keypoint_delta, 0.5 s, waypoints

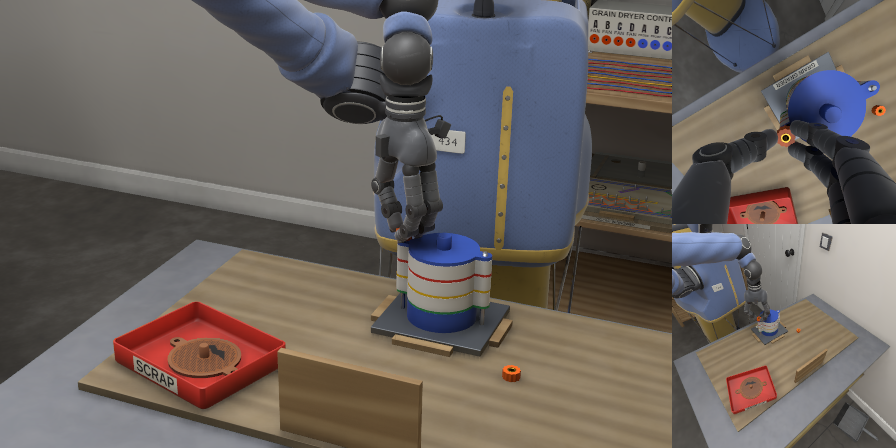R 99 700 1559, 0 100 -1, 54 0 -84, 14, tips 0 -19 176, 15 17 178, -15 16 178. Base. Camera 874, 0 41 91, 100 1 0

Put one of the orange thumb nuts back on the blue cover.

R501496500515501492484501508t500510496i500492497m500492497 B500500500
